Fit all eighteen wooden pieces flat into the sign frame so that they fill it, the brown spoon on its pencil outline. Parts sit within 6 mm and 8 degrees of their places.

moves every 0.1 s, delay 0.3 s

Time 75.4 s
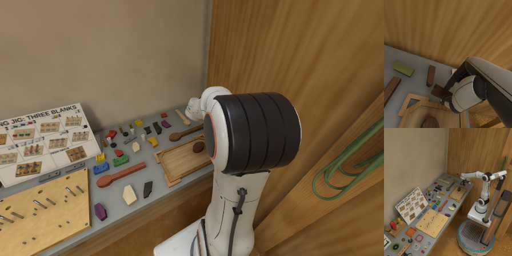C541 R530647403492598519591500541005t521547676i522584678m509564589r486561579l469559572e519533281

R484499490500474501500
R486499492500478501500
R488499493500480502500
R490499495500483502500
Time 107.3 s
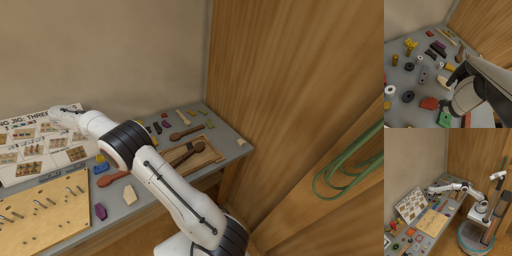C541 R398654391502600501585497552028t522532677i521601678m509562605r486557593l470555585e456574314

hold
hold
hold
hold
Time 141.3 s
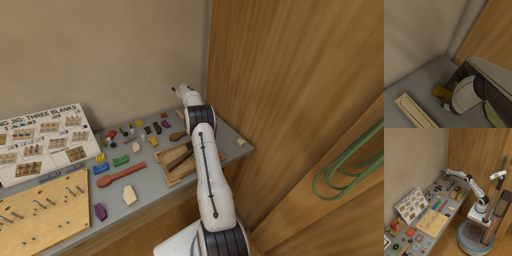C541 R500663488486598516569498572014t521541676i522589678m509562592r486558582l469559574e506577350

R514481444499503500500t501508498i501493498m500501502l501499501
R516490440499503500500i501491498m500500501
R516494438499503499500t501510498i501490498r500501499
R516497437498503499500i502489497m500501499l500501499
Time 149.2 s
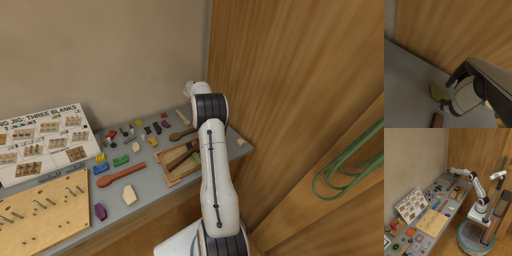C541 R532657456503600501593497538022t521536677i522597678m509561605r486557594l469556584e512562340

R500514499
R500514498500499500500
R500511498
R500508499
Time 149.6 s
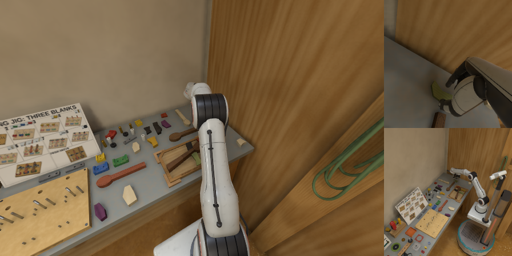C541 R532662456502600501593498538022t521536677i522597678m509561605r486557594l469556584e512563341

hold
R500501499
hold
Rt501506500i500495500
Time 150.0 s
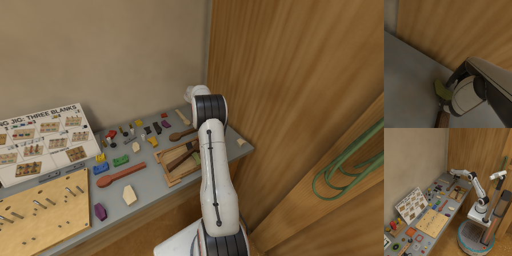C541 R532665456501600501592498539022t521536677i522597678m509561605r486557594l469556584e512564342

hold
Ri500495500
Rt501506500i500495500
Ri500495500
Rt500502499i499498499
Rt500506498i500495498m500500499r500500499
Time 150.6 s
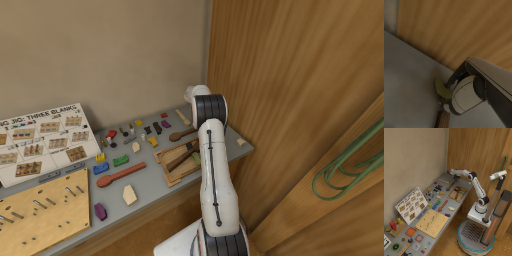C541 R531665456501600501592499539016t521539677i522592678m509561605r486557594l469556584e512564342

Rt501510497i501492497m500500496r500500496l501500497
Rt501512497i501491498m500499495l501501496
Rm500500495r500500496
Rm500500495r500500496l501501496
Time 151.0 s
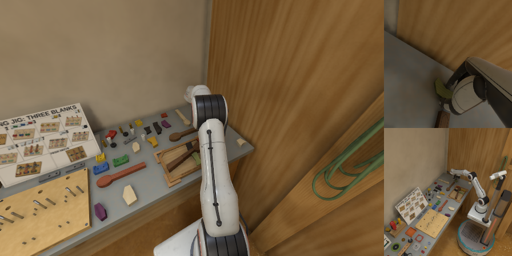C541 R531665456501600501592499539015t521540677i522590678m509562605r486557593l469556584e512564342

Rm500500496r500500496
Rm500500496r499501496l500501497
Rm500500496r499501496l500501497
Rm500500496r500501496l500501497
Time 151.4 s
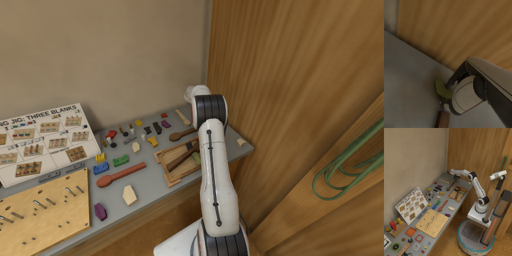C541 R531665456501600501592498539014t521541676i521590678m509562598r486557587l470557579e512564342

R501496499m500500496r500501496l500501497
R501487499
R499477497t500509498i501492498m500501497r499502498l500501498
R497471495t500505499i501495499m499502498l500500499
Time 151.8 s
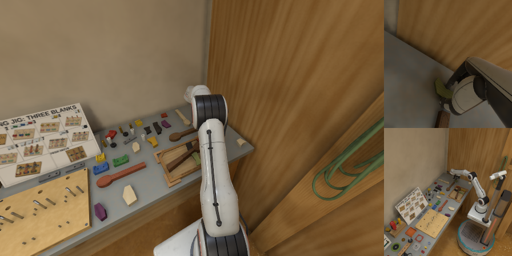C541 R532665456501600501592498539014t521541676i521590678m510562593r486558582l469558575e512564342

R487470485500499500500t500504499i501496499m499501501r500501501l501499501
R473473468499498500500m500500503r500500502l501499503
R462481455500497500500t500505499i500495498m500499504r500500503
R458489450500496500500t501506499i501493498m500500502r500500501
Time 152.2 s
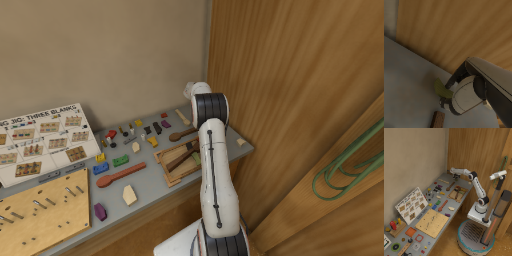C541 R531656454502600501592498539015t521541676i522591678m509563589r486560580l469559573e511558337

R457496448499496500500t501507499i501492498m500501500r500500499l501500499
R457499448498496500500t501508498m500501498r500501498l500500498
R457500448498496500500t501509498i501491498m500501498r500501497l500501498
R457499448498496501500t501510498i501490498m500501498
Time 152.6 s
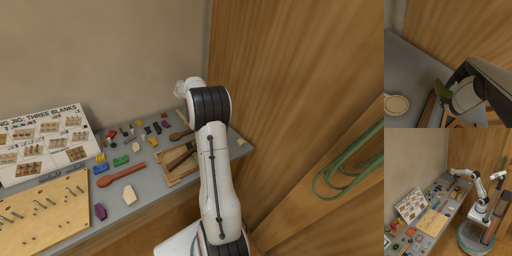C541 R514649436502600503590497543015t521541676i522591678m509563593r486560583l469558575e507546320

R457500448498496501500
R457500449498496501500m500500499r499501499l500500499
R457500448499496501500m500500499
R457500448499496501500
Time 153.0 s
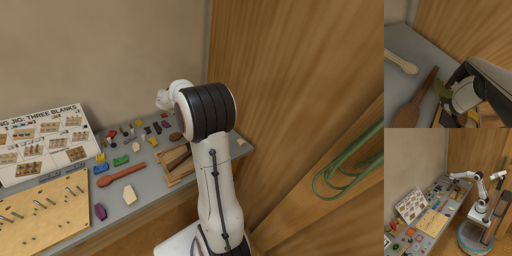C541 R495649414502600502587497549015t521541676i522591678m509564590r486560580l469559573e505539305

R459501450498496501500
R460504452498496501500
R468508461498496501500
R480512475
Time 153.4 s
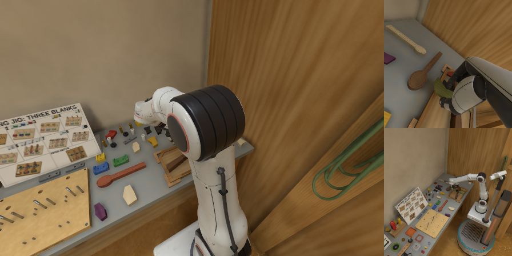C541 R477649392502600503584497554015t521541677i522590678m509564589r485561580l468559572e504536294

R490516489
R497519496
R500517499t501508498i501491498
R501512500t500509498
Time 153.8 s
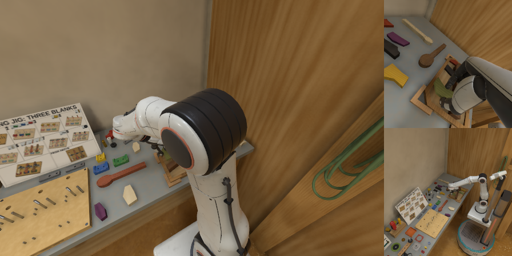C541 R465653378502600503582497558015t521541677i522590678m509564589r485561580l468559572e502536292

R501506500t501510498i502490497
Rt500508498i501491497
Rt501505499i501495499
Rt501504499i500496499m500499503r500499502l501499502
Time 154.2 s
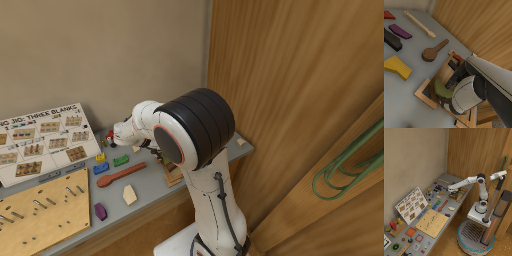C541 R464660378501600501582498558015t521541677i522591678m509564589r485561580l468559572e500537294

Rm500499504r500499503l502499503
R502500499m500499504r500499503
R504500497t500505499m500500503r500499502l501499502
R505499496
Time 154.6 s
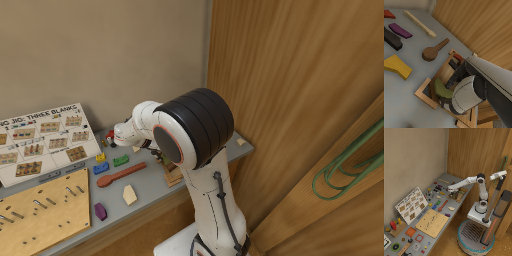C541 R464660378501600501582499558015t521541677i522591678m509563591r485560581l469559573e500537294

R503499497
R502500499499500501500
R503501500497500503500
R504501501496500505500
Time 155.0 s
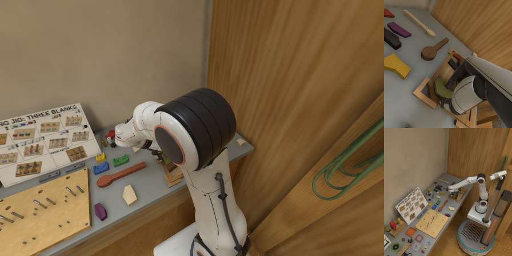C541 R465660377501600501582499558015t521541677i522591678m510563594r486559584l469557576e501537293

R504501502496500506500
R502501501497500505500
R501500501
Rt500502500i500497500
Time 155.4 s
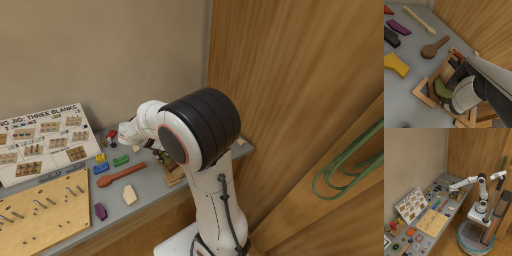C541 R466661377496600497582505558015t521541677i522591678m510563594r486559584l469557576e503536293

Rt500499500i500499500
Ri500501500
Rt500498500i500502500
Rt500498500i500503500
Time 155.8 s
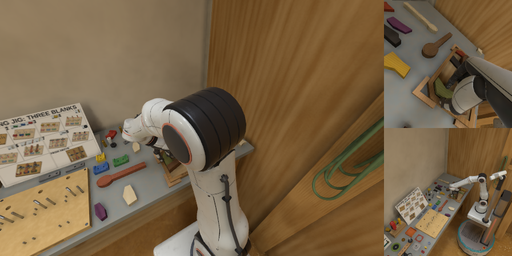C541 R466661377492600495581509557016t521540677i522591678m510563594r486559584l469557576e504536293

Ri500503500m500499504r500498504l500499502
Rm500498506r500497505
Rt501499500m499498506r500497505l500500502
Rm499499505r500500503l501500502
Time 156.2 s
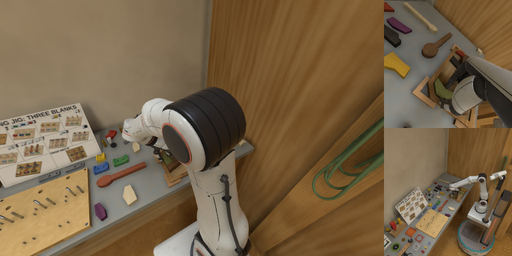C541 R466661377493600495581509557019t521538677i522594678m510563595r486559584l469557576e504536293

Rr500500503l501500502
Ri499500500m500501503r500500503l501500502
Rr500500503l500500502
Rm500501502r500501502l500500502
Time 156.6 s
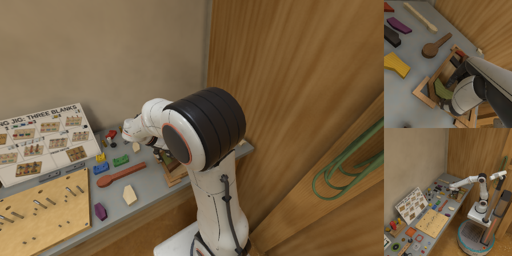C541 R466661377493600495581509557020t521537677i522596678m509560602r486556590l469556579e504536293

Rm500501502l500500502
Rl501500502
R500496500l501500502
R500489500
R500481501t500499500i500500499l500499501
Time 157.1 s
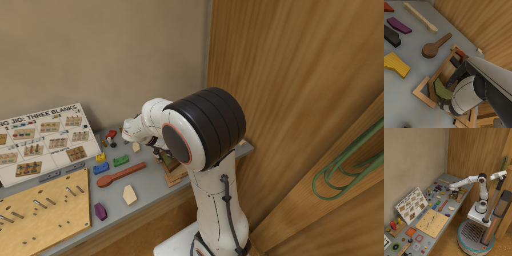C541 R466661377493600495581509557020t521537677i521596678m509561605r486557593l469556582e504536293

R499475502
R492475513500501499500
R480481531501502499500
R470490546501502498500
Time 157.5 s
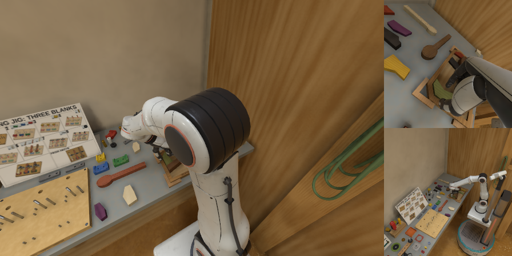C541 R466655378492600495581509557021t521537677i521596678m509562605r486557594l470556584e506535291

R466497553501503497500
R465500554501503498500
R465501554502502498500
R467501551503502498500
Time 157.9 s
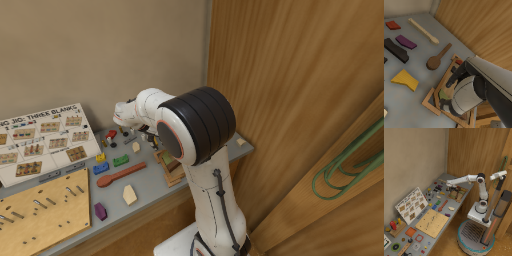C541 R456648392495600496583506555021t521536677i521596678m509562606r486557594l469555584e495541303

R468502548503502499500
R471502544503502499500
R474504540502502499500
R477507536502502500500
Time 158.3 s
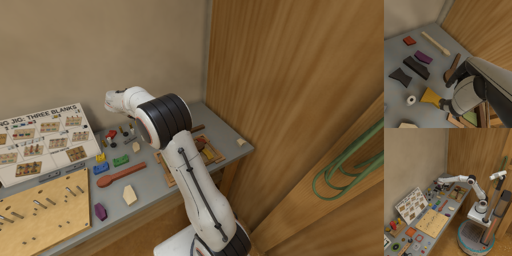C541 R442648415499600498586502552021t521536677i521596678m509562606r486557594l469555584e480557321

R480511531502501500500
R483514526
R488517518502500500500
R494518511
